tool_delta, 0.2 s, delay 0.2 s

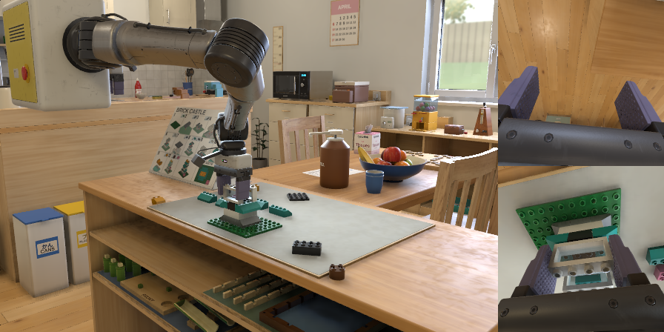R -44 314 1204, 0 100 0, -66 0 75, 63. L -548 80 1932, 0 100 0, 62 0 -78, 94. Base. Camera 413, 0 20 98, 100 1 0

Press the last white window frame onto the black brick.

R502499501500500500488 L500500500 B500500500
